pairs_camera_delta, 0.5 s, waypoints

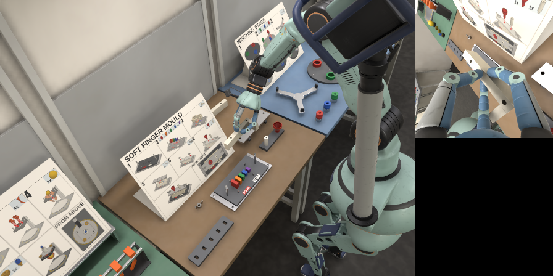R 121 -35 1340, -34 91 21, 54 1 84, 13, tips 0 -11 145, 14 8 146, -14 8 146. Base. Camera 1146, -12 -67 -73

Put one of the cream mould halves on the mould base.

position x=-14 y=+95 z=-32 rotation rx=-0.5 ry=-0.1 rz=+0.1 grip=-12 thumb thumb_x=+0 thumb_y=+2 thumb_z=-1 index index_x=-21 index_y=-4 index_z=-11 middle middle_x=+21 middle_y=-5 middle_z=-11 | base forward=+0 left=+0 turn_left=+0.0
